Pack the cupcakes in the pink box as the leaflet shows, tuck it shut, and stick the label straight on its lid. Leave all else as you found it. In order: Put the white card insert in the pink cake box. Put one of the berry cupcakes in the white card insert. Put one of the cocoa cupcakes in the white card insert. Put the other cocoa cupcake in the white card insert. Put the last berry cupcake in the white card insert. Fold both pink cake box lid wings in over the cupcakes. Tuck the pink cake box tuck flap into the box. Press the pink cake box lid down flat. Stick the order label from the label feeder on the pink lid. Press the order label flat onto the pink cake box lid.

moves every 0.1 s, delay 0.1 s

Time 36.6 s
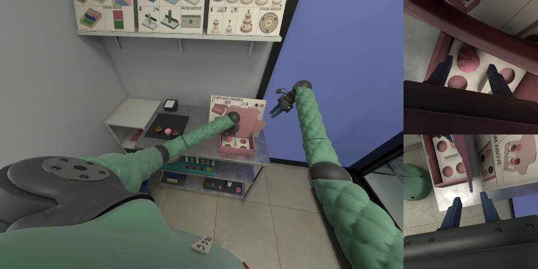C546 R615643431458591506517501599035e612615304 L551691432505597526600494503065e439650354 E530546

hold
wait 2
L500499499
hold
hold
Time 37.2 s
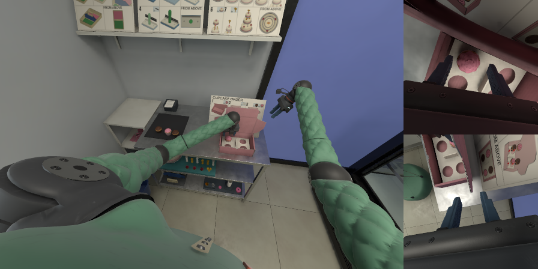C546 R615643431458591506517501599035e612615304 L551691432505597526600494503065e439650354 E530546

hold
L500487499
L497474498
L488465498500499501500
L477465498500497501500e489490509
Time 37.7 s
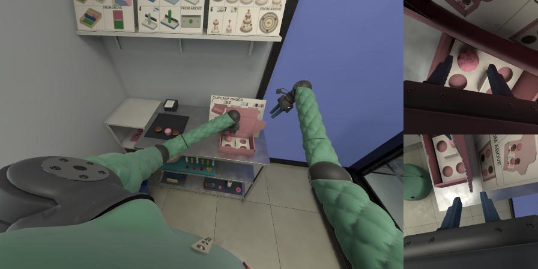C546 R615643431458591506517501599035e612615304 L550685432505597526600494504065e437648355 E530546

L464468499500497501500e477490507
L453475500500497501503e469492503
L446484503500496501500e464493499
L444492505500496501500
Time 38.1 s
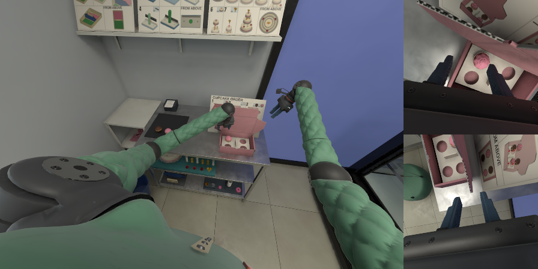C546 R615643431458591506517501599035e612615304 L534673433502596526600495508067e422644356 E530546

L443497508500496501500
L444502508499497501500
L443504509499497501500
L445505509500496501500
